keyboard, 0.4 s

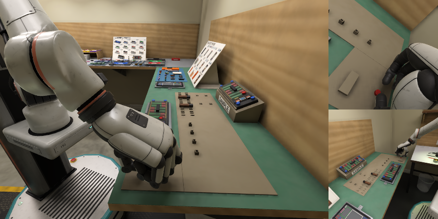R -32 302 248, 0 100 1, 100 0 -3, 10, tips 24 44 155, 25 89 157, 9 62 105, -14 57 94, -30 55 84. Base. Camera 1143, 0 46 89, 100 -1 0

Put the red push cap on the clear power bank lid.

> d1 f17
